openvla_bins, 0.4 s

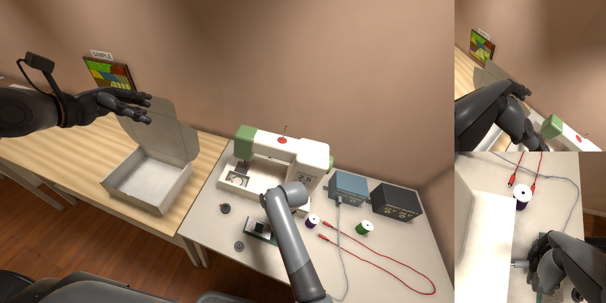R 182 255 714, -37 20 91, 43 90 -2, 0, tips 15 42 105, 24 54 110, 6 44 67, -13 40 60. L -200 -103 436, 85 16 50, 33 58 -75, 96, tips 17 13 122, 29 -106 123, 6 -107 125, -18 -107 121. Base. Camera 722, 0 -69 -73

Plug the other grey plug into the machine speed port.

129 128 129 128 128 128 0 128 128 128 128 127 127 128 129 125 128 129 127 128 128 128 128 128 128 255 128 128 128 128 128 128 128 128 128 128 128 128 128 128 128
